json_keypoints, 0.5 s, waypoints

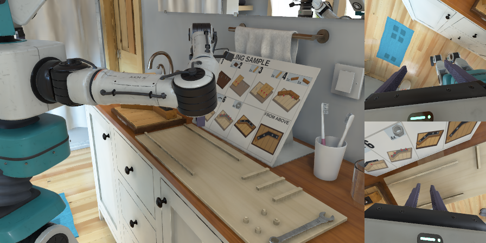R 344 -451 95, 0 0 -100, -88 -47 0, 34. L 290 300 223, 0 -1 -100, 0 -100 1, 128. Base. Camera -497 -796 439, 84 41 -36, 43 -90 -1
{"right": {"points": [343.5, -451.8, 214.9, 367.3, -439.0, 95.0, 319.9, -463.9, 94.9]}, "left": {"points": [290.0, 300.5, 342.6, 290.4, 225.8, 223.0, 289.8, 373.8, 222.2]}, "base": [0.0, 0.0, 0.000]}

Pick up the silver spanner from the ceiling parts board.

{"right": {"points": [226.4, -603.6, 214.1, 246.3, -586.4, 94.0, 205.1, -620.8, 94.3]}, "left": {"points": [290.0, 300.4, 342.8, 290.5, 225.8, 223.1, 289.9, 373.8, 222.4]}}
